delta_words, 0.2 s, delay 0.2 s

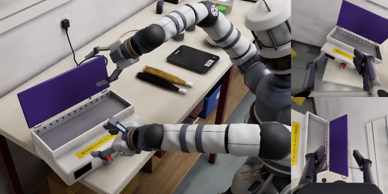R -154 635 949, -77 61 20, -46 -73 50, 80. L -123 758 747, -66 57 49, 43 -25 87, 80. Camera 943, 0 62 78, 100 0 0

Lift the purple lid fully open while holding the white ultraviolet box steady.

R right 1 down 1 near 1 tipaway 0 L right 2 near 1 tipaway 0 open 1
